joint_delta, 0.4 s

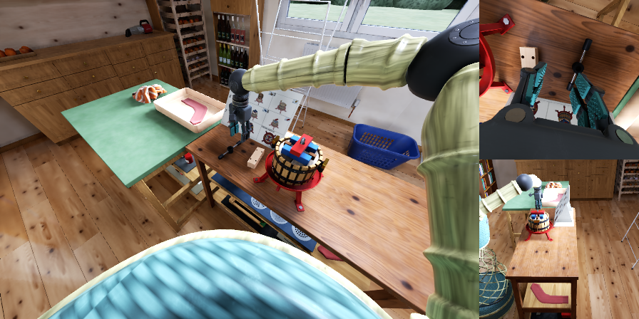R joints 116 -6 68 87 -60 -69 -86, 633 310 906, -2 1 -100, 22 97 0, 55. Torso joints 528. Camera 120 37 1375, 59 32 -74, 47 -88 0

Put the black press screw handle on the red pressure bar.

R450429479424479520506500
